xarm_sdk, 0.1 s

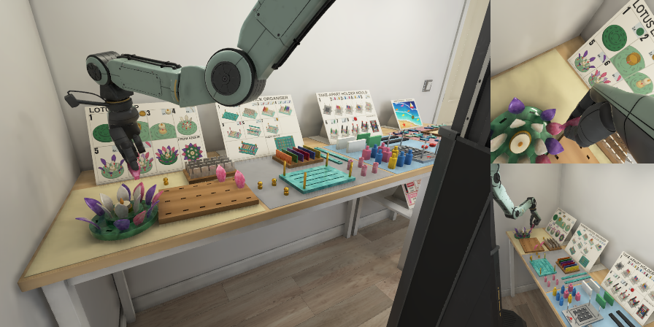R 681 -95 122, -40 19 -90, 65 -63 -42, 0, tips 19 46 148, 23 65 151, 8 54 76, -14 51 67. Base. Camera 209 425 357, 24 -90 -36, -97 -25 -2
arm.set_servo_cartesian([681.4, -95.3, 122.2, -154.6, 7.5, 49.4])
arm.set_gripper_position(0)
arm.move_thumb(19.4, 45.6, 148.4)
arm.move_index(22.7, 64.6, 150.7)
arm.move_middle(8.2, 53.9, 76.1)
arm.move_ring(-13.5, 50.8, 67.4)
base.move(0.0, 0.0, 0.0)

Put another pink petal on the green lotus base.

arm.set_servo_cartesian([717.6, -54.3, 110.9, -155.6, 7.1, 56.3])
arm.move_thumb(20.6, 56.2, 145.2)
arm.move_index(24.3, 53.2, 146.6)
arm.move_middle(8.2, 53.9, 76.0)
arm.move_ring(-13.5, 50.9, 67.3)
base.move(0.1, 0.0, 0.0)
